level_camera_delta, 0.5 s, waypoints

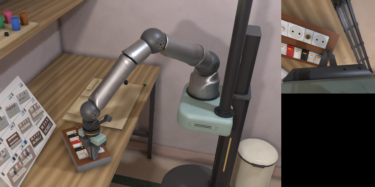R -169 939 1013, 0 100 0, 78 0 -62, 8. Base. Camera 996, 1 53 85, 100 -2 0

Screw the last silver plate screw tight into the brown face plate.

R500501498501631501492 B500500500
